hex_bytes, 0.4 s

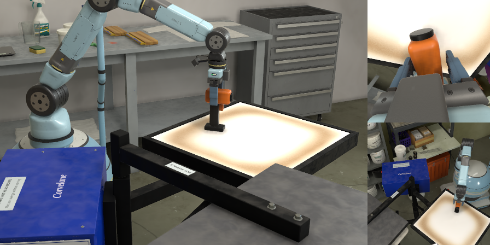R 125 633 1859, 0 100 0, -29 0 -96, 69. Camera 757, 0 37 93, 100 -1 0

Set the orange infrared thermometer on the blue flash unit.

7FD80280F800800800905
